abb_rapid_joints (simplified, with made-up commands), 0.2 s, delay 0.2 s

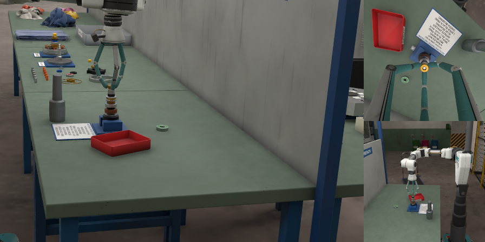R joints 89 28 -95 100 -93 84 162, 459 -8 162, 0 0 -100, -1 100 0, 21, tips 0 -17 200, 15 9 200, -15 9 200. Torso joints 414. Base. Camera -57 -1966 610, 36 89 -27, 93 -36 5
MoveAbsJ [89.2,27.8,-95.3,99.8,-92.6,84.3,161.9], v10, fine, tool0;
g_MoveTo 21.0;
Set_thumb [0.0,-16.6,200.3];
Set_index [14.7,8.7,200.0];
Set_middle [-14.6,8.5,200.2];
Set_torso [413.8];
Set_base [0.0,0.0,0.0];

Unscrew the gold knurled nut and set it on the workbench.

MoveAbsJ [89.8,27.5,-95.9,99.5,-92.1,84.1,123.1], v20, fine, tool0;
g_MoveTo 3.3;
Set_thumb [0.0,-2.1,194.1];
Set_index [-3.9,-2.5,191.9];
Set_middle [4.7,-2.7,192.1];
